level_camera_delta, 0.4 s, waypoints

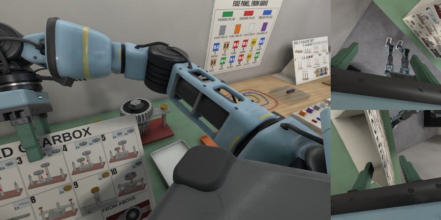R -258 255 213, 19 87 -45, 34 -49 -80, 55. L -415 97 -106, 0 100 0, 59 0 81, 110. Base. Head -54 36. Camera 495, 0 58 81, 100 0 0

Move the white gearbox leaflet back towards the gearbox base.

R493465518 L500500500 B500500500 E500500
